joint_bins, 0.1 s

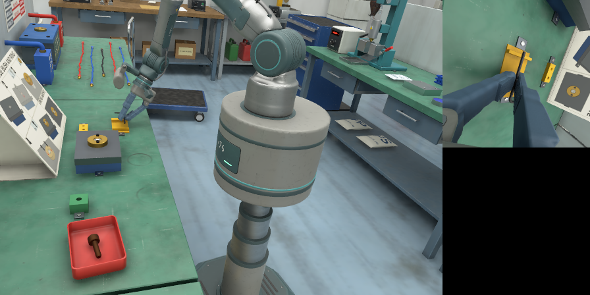R joints 65 55 108 78 33 -42, 376 -430 35, 54 11 -84, 84 -15 52, 4. Torso joints 289. Camera 677 834 620, -45 -76 -47, -88 45 12

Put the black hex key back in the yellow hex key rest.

128 129 128 128 129 128 0 128
